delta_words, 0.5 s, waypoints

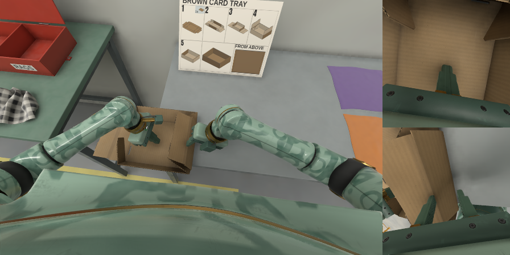R 16 558 214, -43 90 4, 89 43 -12, 45. L -139 603 251, 33 94 -5, -21 2 -98, 0. Base. Head 7 63. Camera 1401, 0 89 46, 100 0 0

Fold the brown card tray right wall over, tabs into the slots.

R left 6 down 16 away 1 tipnear 2 ccw 1 tipright 13 close 3 L right 4 down 10 near 2 tipnear 1 tipright 1 open 1
